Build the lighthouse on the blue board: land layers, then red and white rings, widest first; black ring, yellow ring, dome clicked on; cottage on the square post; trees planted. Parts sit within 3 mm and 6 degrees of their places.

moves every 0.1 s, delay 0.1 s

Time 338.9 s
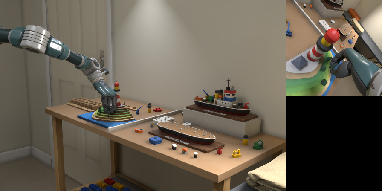C512 R461600647495600499585504448007t515534624i524555625m506556626r490543556l478542551e393515601

R498503500
R499503499
R499503499
hold
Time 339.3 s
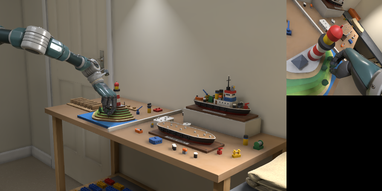C512 R461601647495600499585504447007t515534624i524555625m506556626r490543556l478542551e394516601

hold
hold
Rt499507498i499497499m500495498
Rt500499500i500499500m500499500
Ri500501500m500501500
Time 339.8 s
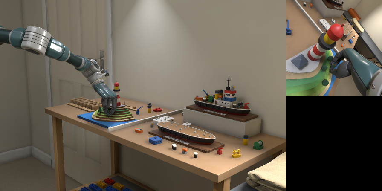C512 R461602647495600499585504448008t515534624i524555625m506557626r490543556l478542551e394517601

Rt500499500i500502500m500502500
Rt500499500i500503500m500502500
Rt500498500i500503500m500503500
Rt500492500i500510500m500510499r500500503l501498502
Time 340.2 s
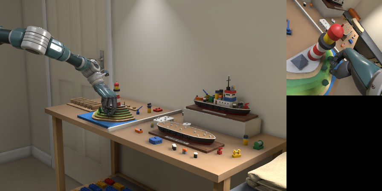C512 R461602647495600499585504448012t515531625i524558625m506559627r490543556l478542551e394517601

Rt500489500i500513500m500513499r500499504l501498503
Rt500492500r500497504l500498506
Rt500497500r500498505
Rr500499505l500499503
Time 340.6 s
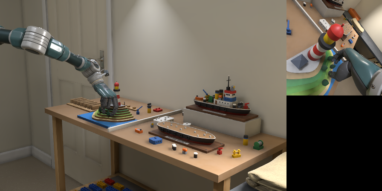C512 R461602647495600499585504448034t515522625i524570625m506572626r490540560l478539556e394517601

Rm501500500l501500502
R499498500l501500502
Rr500500502
hold
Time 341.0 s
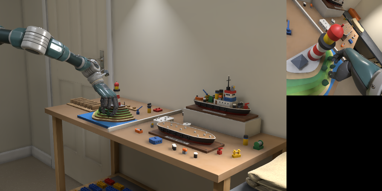C512 R461602647495600499585504448035t515522625i524571625m507572626r490540565l479539559e394516601

hold
R498495500
R498488500
R499475500500499500500
R499460500501498500500
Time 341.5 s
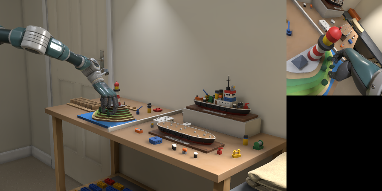C512 R461600647495600499585504448035t515522625i524571625m507572626r490540566l479539559e393516601

R499449500501497500500
R499443500500496500500
R499443501500496500500
R499443502500496500500
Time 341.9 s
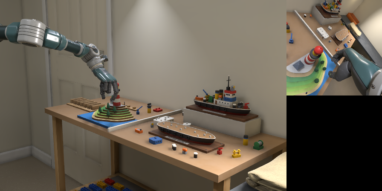C512 R461581647495600499587504451035t515522625i524571625m507572626r490540566l479539559e391508596

R498446510501494500500
R497453523501490500500
R496467538501486500500
R495485550501483500500
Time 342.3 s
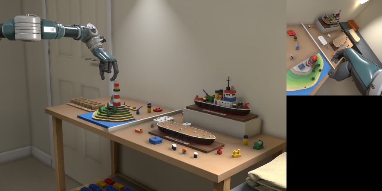C512 R460559651495600499591504460035t515522625i524571625m507572626r490540566l479539559e389505594

R494498556501481500500
R494504557501481499500e515521526
R494507556502481499500e513518528
R495510556502481499500e512518530
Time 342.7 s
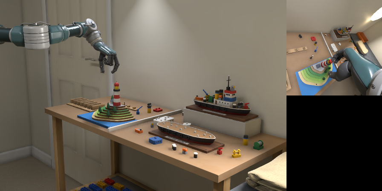C512 R458555673496600499599504484035t515522625i524571625m507572626r490540566l479539559e395514604

R495515554501481500500e510519530
R496519553502480500500e509518531
R497523551502480499500e507518530
R497526549502481499500e505518529
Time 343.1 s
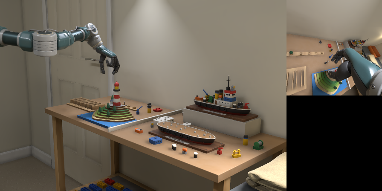C512 R457561696496600500599504512035t515522625i524571625m507572626r490540566l479539559e399521616

R497529548502481499500
R498532546502481499500
R498535544502482499500
R498536543502482499500
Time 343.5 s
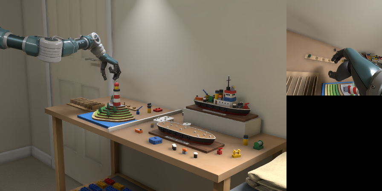C512 R456573716497600501592503539035t515522625i524571625m507572626r490540566l479539559e400529629

R499535542501482499500
R499532539501483499500
R499526532501486499500
R499518521501491499500
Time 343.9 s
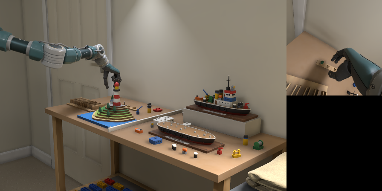C512 R456588734497600502579501561035t515522625i524571625m507572626r490540566l479539559e399537644

R499509511501495500500
R499503504501498500500
hold
hold
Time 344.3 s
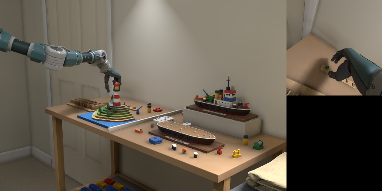C512 R456593741497600502573501569035t515522625i524571625m507572626r490540566l479539559e398539650

hold
hold
R498506499t500506500i499495500m500494500
R498513500500500499500
R497520500t500506500i500495500m500494500
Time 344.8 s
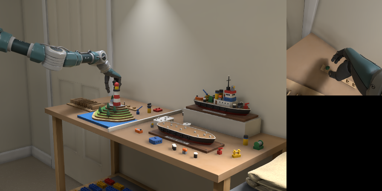C512 R456595740497600503573500568029t515525625i524569625m507569626r490540566l479539559e397539650

R498521500t500505500i500496500m500494500
R498519500t500505500i500496500m500494500
R498514500t500505500i500495500m500494500
R498507499t500505500i500495500m500494500
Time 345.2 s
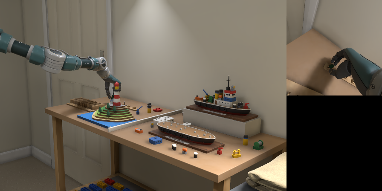C512 R456603741497600503573500569016t515531625i524563625m507562626r490540566l479539559e396543652

Rt500505500i500495500m500494500
Ri500495500m500494500
R498499500t501506498i500498499m499497498r500500499
Rt501511496i499496498m499496497r500500497l500500498
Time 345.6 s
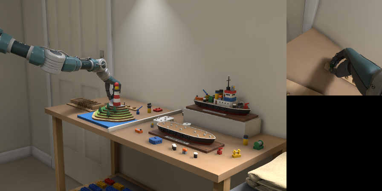C512 R456604741498600503573500568010t515534625i524559626m507557627r490540566l479539559e396544652

Rt502516494i498494497m499494496
Rt501514495r500500497l501500497
Rt501514495i498492497m500493497r500500497
Rt500513496i499491497l501501498
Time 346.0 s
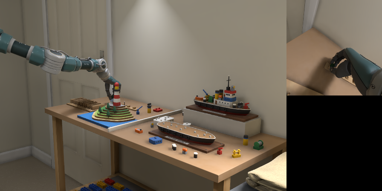C512 R456605741498600503573500568007t515537624i523560625m506556625r491540563l479539557e395544652

Rr500500497l500500498
R498498500
R498493500r500500497l500500498
R498486500
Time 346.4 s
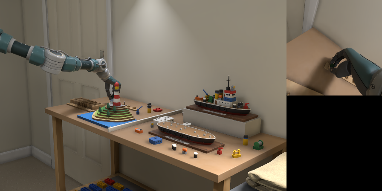C512 R456604741498600503573500568007t515536624i524559625m506556625r491540560l479539554e396544652

R499475499500499500500e505488497
R498467496500498500500r499501498l500501498
R494467483500493500500
R487474468500487500500
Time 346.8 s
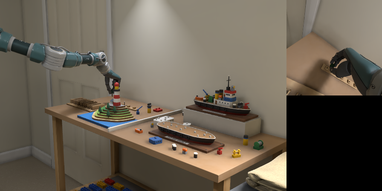C512 R455594740498600503571500570007t515536624i524559625m506556625r490540557l479540552e397540650

R483485455500483500500m500494497r500502499l500501499
R481493449500482500500
R481497448500481501500
R481497448500480501500
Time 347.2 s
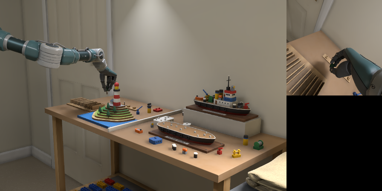C512 R449588721498600502553499585007t515536624i524559625m507556625r490542556l478541551e399534630

R482498448501480500500
R483499447501481500500
R486500446500481501500
R489500446500481501500
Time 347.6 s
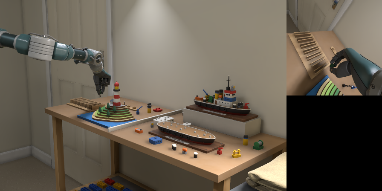C512 R443588700498600502527498596007t515536624i524559625m507556625r490542556l478541551e396525610

R493501445500481500500
R495501445500481500500
R497502445500481500500
R498504447500481500500
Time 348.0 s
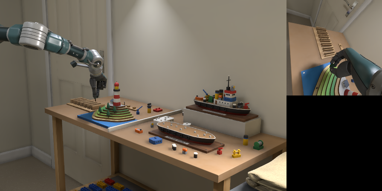C512 R440589678497600502500499600007t515536624i524559625m507556625r490542556l478541551e392512599

R498513457500483500500
R498522470500487500500
R498524484500492500500
R498518494500496500500
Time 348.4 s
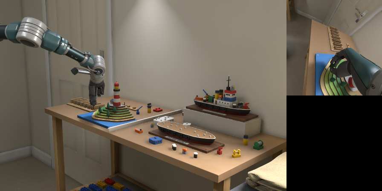C512 R441595662497600502479498598007t515536624i524559625m507556625r490542556l478541551e391508597

R498510499
hold
hold
hold
hold
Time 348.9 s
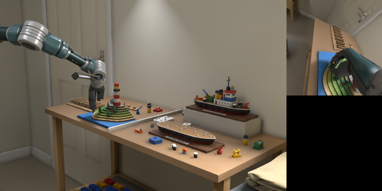C512 R441599662497600502477498597007t515536624i524559625m507556625r490542556l478541551e392512598

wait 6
R499500501499500501500
R500502502497500502500
R500504502496500503500
R499504503497500503500
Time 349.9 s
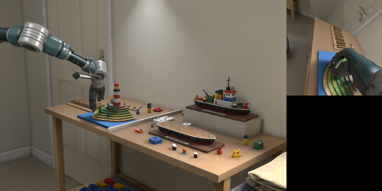C512 R441600662495600499477500597007t515536624i524559625m507556625r490542556l478541551e392513599

R499503502498500503500
R499503501
R499503500
R498502500
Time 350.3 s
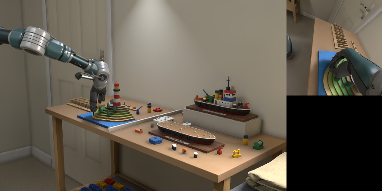C512 R441602662492600496477502597007t515536624i524559625m507556625r490542556l478541551e393517601

R498503500
R498503500
R498503499
hold
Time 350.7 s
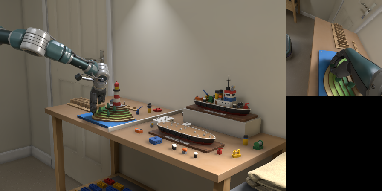C512 R441603663492600496477502597007t515536624i524559625m507556625r490542556l478541551e393518601

hold
hold
Rt500507498i499496499m500497499
R499498500t499500500i500499500m500499500
Rt500499500i500501500m500501500
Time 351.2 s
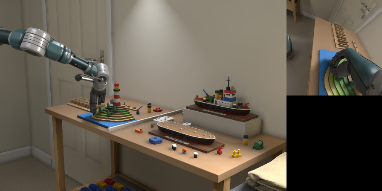C512 R441604662492600496477502597008t515536624i524560625m507557625r490542556l478541551e393518601

Rt500499500i500502500m500502500
Rt500499500i500503500m500503500
Rt500498500i500503500m500503500
Rt500493500i500506500m500508500r500500503l500500502
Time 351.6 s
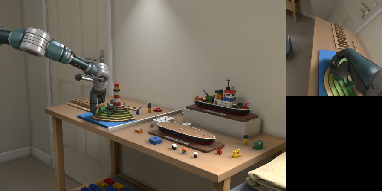C512 R441603662492600496477502597012t515534625i525563625m507559626r490542556l478541551e393518601

Rt500494500i499504500r500499504l500499503
Ri499502500r500498507l501498506
Rm499501500l500499504
Rr500500504l500500503
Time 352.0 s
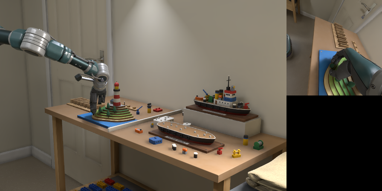C512 R441603662492600496477502597024t515528625i524567625m507566626r490541562l479540555e393518601

Rr500500502l500500502
Rr500500502
hold
Rr500500501l500500501
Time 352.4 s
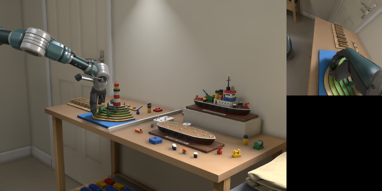C512 R441603662492600496477502597024t515527625i524567625m506566626r490540565l478540558e393518601

Rr500500501
R498494500
R498487500
R499473500l501499501
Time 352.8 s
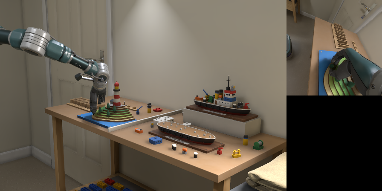C512 R441602662492600496477502597024t515527625i524567625m506566626r490540566l478540559e393518601

R499458500
R499447500
R499442501
R499441501
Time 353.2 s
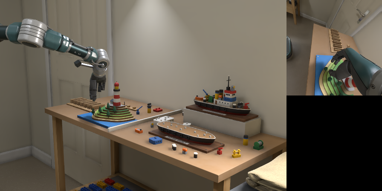C512 R441585662492600496477502597024t515527625i524567625m506566626r490540566l479539560e392509597

R499440500e494487492
R499441501501502500500
R501441502501504500500
R504447505500508500500
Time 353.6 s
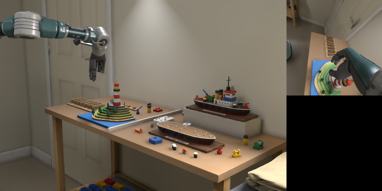C512 R441560663493600497479501598024t515527625i524567625m506566626r490540566l479539560e389502594

R509456510499514500500
R512470513500518500500
R513483513500520500500
R512491513500520500500
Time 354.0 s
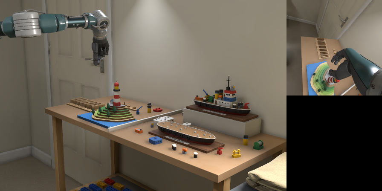C512 R445544667492600498499502600024t515527625i524567625m506566626r490540566l479539560e389501593

R512493513500520499500
R512493514500520499500
R512493513500521499500
R512494512499521499500
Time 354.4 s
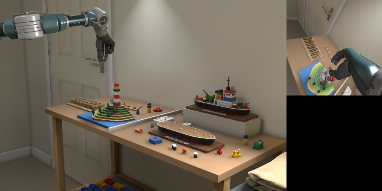C512 R451541672492600500528502596024t515527625i524567625m506566626r490540566l479539560e390503595

R511495511499520499500
R510497510500520499500
R509498507500520499500
R506498504500516499500
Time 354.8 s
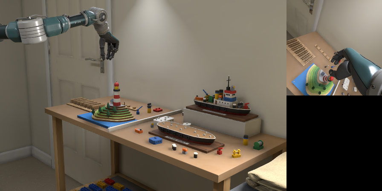C512 R457540677493600501555503584024t515527625i524567625m506566626r490540566l479539560e392507597

hold
hold
hold
hold
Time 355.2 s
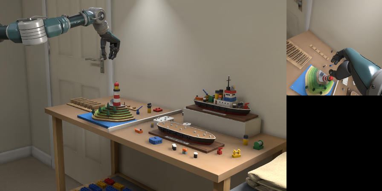C512 R458540678493600502563503578024t515527625i524567625m506566626r490540566l479539560e392508598

hold
hold
R501500500500508500500
R504502500500517500500
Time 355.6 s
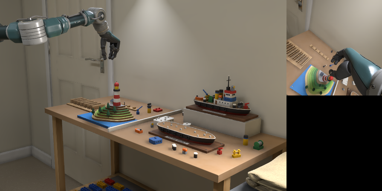C512 R458540678493600502564503577024t515527625i524567625m506566626r490540566l479539560e392508598

R504504499500520499500
R503506497499520499500
R501507494499520499500
R500509492500520499500
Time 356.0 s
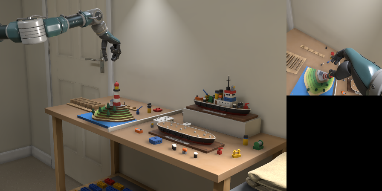C512 R460542677495600503583503556024t515527625i524567625m506566626r490540566l479539560e392507598

R499510489500520499500
R498512488499520499500
R498513487499521499500
R497514486500521500500
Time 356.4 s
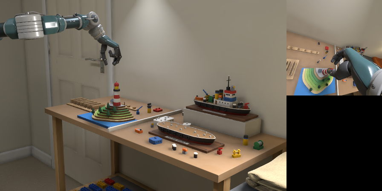C512 R461547673497600504595502530024t515527625i524567625m506566626r490540566l479539560e390503596

R497513485500520500500
R497513485500520499500
R497514486499520499500
R497514486499520500500
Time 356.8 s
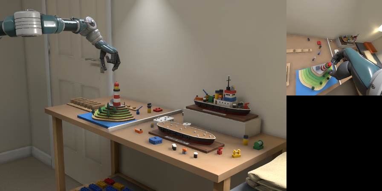C512 R460553667499600505600501501024t515527625i524567625m506566626r490540566l479539560e389500595

R497514486499520500500
R497514486500520499500
R496515486500520499500
R496517487499520499500
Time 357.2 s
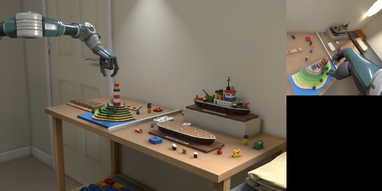C512 R460559661500600505596501472024t515527625i524567625m506566626r490540566l479539560e390502595

R497526489499520500500
R498535492499520500500
R498544495499518500500
R498546498500516499500
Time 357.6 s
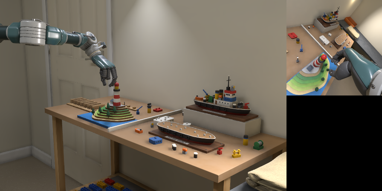C512 R460571657501600504584501446024t515527625i524567625m506566626r490540566l479539560e392509598

R497537500500512499500
R497523500499507499500
R498510499499503500500
R498503499500501500500
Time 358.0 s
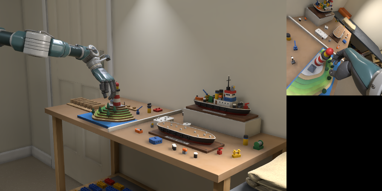C512 R460585657503600503575500434024t515527625i524567625m506566626r490540566l479539560e394520603

hold
hold
hold
R498503501499501498500t500503499i500499499m500498499
R497508503499501497500t501508498i500497499m500496498r500500499l500501499
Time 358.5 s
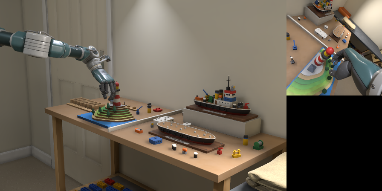C512 R460586657503600503575500433024t515527625i524567625m506566626r490540566l479539560e394521603

R497512504499501497500t500503500i500499500m500499500r499500500l500501500
R497512503499501497500t500506499i500498500m500498500r500500499l500500499
R497513501t501509498i499496499m500496499r500500497l500500497
R498513500t500497500i500500501m500501500r500500501l500499500
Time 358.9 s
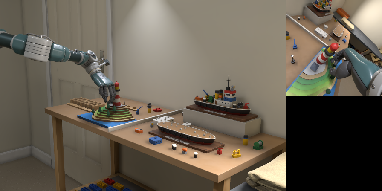C512 R459591658507600501573496432015t515534624i524564625m506563625r490540565l479539559e394525605

R499512499i500501501m500502501r500500501l500500501
R499510499t499492502r500500502
R498506500500500499500
hold
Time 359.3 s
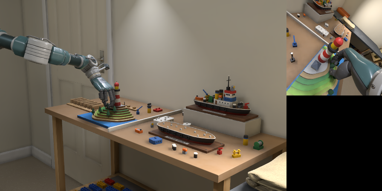C512 R459596658507600501573496432019t515530624i523564626m506564625r490540566l478539559e394527606

hold
hold
Rt500506500i500495500m500495500
hold
Rt500506500i500494500m500495500
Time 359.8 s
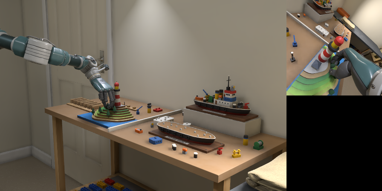C512 R459596658508600501573495432015t515532625i523562626m506562626r490540566l478539559e394528606

Rt500506500i500494500m500494500
Rt500503499i500498499m500498499
R499499500t501509497i499497498m500496498r500500498l501500499
Rt502514494i499495497m500494496r500500497l501500497
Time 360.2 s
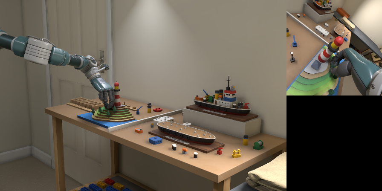C512 R459596658508600501573495432010t515534625i524559626m506559626r490540566l478539559e394528606

Rt502515495i499493498
Rm500493497r500500497l501500497
Rt501513496m499492497r500500497
Rr500500497l500500498
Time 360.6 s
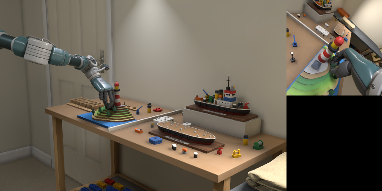C512 R459596658508600501573495432008t515536624i524558626m507559625r490540562l479539556e394528606

Ri498493497r500500497l500500498
hold
R499499499500500502500r500501497l500501498
R500499499501500504500
